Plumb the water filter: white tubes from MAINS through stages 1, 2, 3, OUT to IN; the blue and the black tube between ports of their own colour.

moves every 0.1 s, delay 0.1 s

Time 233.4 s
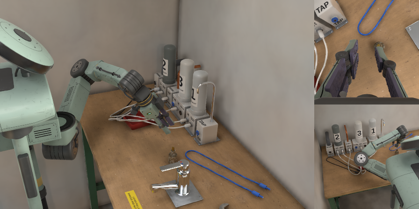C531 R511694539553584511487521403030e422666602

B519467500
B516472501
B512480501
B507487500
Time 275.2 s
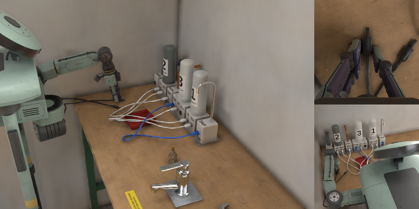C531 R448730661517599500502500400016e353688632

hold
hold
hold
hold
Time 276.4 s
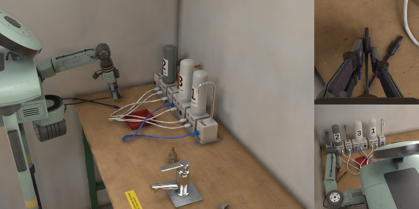C531 R446722656518598504503503400013e351685631

R492471459515496496500e476477479
R493476457516495495500e477480479
R494478454516495494500e480480479
R496479452514495493500e483481481
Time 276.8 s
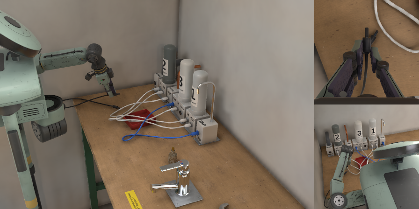C531 R443711638523594527510525404013e342676623

R499480451511496492500e490483485
R504482449505497492500e499483491
R510483448499497492500e508483498
R519487452493498492500e519485507
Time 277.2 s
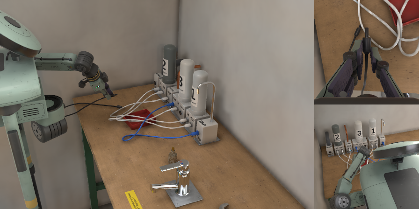C531 R444702615532586540520535409013e339666616

R529492455491498491500e534493521
R539498461490498491500e549501532
R546503470490498492500e556503532
R551508480490498493500e560507530
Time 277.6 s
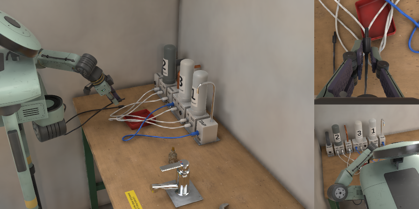C531 R455700600540586532526523406013e350664623

R553512488491498496500e560507525
R554515497490498500500e563514523
R554516503490497505500e565516519
R553517508490497509500
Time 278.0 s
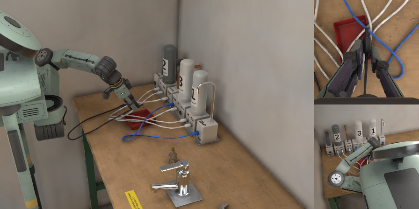C531 R476705596541589521530509405013e375666633

R552518510490497511500
R551519513491496512500
R549519514493496511500e554504495
R546520515495497508500e548505493
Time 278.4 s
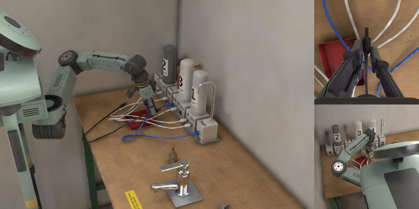C531 R497712600525596510534501406013e400670636

R540518514498498505500e537507494
R528514511e524507496
R518509508500499500500e514505498
R509505505e505504500
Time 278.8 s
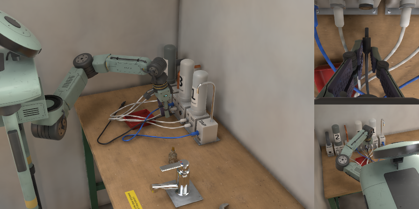C531 R512719604518598507536501407013e417672633

Re501501500
hold
hold
R503500501500501500500
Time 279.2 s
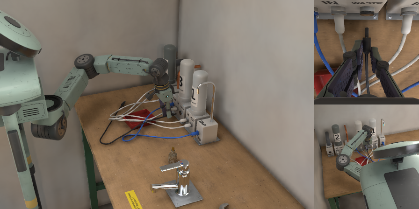C531 R513720605518598507537500407013e418673633

R506500503
R507500503
R507500503
R507500503
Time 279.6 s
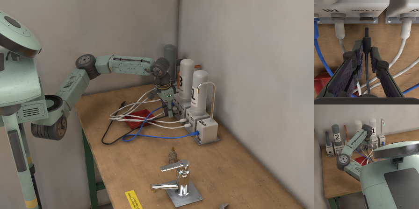C531 R515720606518598507536500407013e420673633

R508500503
R509500503500500499500
R509500503
R509500504
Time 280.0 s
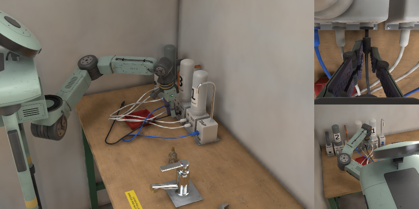C531 R518720607519598507536500407013e422674632

R510500504501500498500
R509500504501500497500
R510500504501500496500
R513500505e502499499
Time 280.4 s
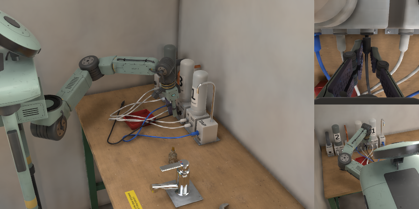C531 R520720608519598507536500407013e424675632

R515500506501500496500e503498498
hold
R512501505
R507500503501500497500
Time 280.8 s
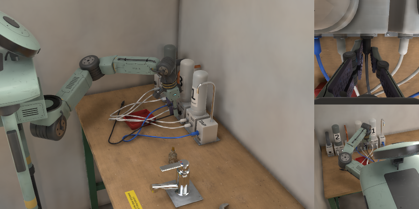C531 R521720609519598507536500407013e425674631

R502500501501500499500
R499500499500500500500
R496500498
R496500498500501501500
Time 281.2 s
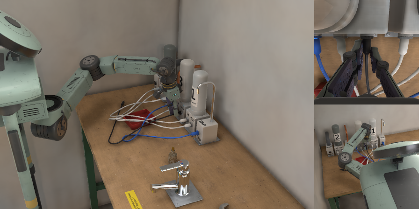C531 R521720609519598507536500407013e425674631

hold
hold
R499499500500500500500
hold
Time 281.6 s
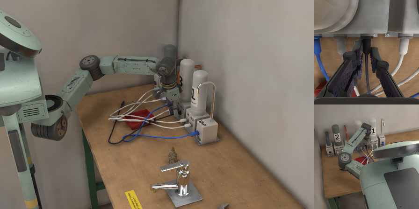C531 R521720609519598508536500407013e425674631

hold
hold
R500500500
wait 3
R500500500500500500517
hold
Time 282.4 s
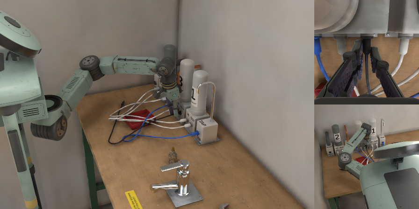C531 R521720609519598508536500407013e425674631

hold
hold
hold
R495495499499500501500
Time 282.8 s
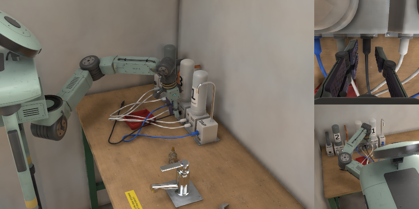C531 R521720609519598508536500407030e425674631

R489487498
R480481502500496499500
R471481508501491496500
R467485514503487493500e456489509
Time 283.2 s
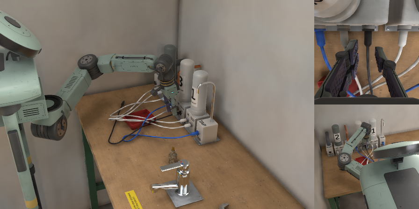C531 R517716608519598507537500407030e421672632

R469491516504486490500e453491508
R471496516505487488500
R471498516505488487500
R469499517506488486500
